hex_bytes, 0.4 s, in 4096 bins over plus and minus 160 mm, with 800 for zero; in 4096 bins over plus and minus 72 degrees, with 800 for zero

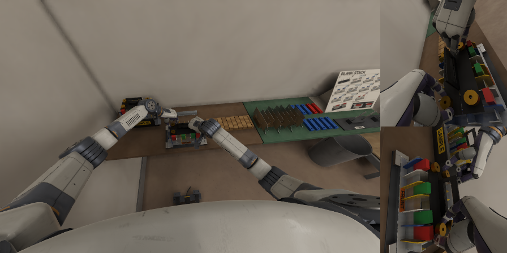R 44 642 455, 23 90 37, -82 -3 57, 10, tips 16 29 124, 16 65 126, 7 43 67, -10 40 59, -22 40 54. L -110 642 496, 2 100 1, -90 2 -43, 11, tips 16 -29 124, 16 -65 125, 6 -44 66, -10 -40 58, -22 -41 53. Base. Head -7 53. Camera 745, 0 80 60, 100 0 0

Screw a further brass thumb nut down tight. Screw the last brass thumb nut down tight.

80F7EE80565C821495D447F77B38027FF8518048008008008008008008008008008087FD8037F37ED43FD7E80B8318008017C9801800800800800800800800800800800800800800800
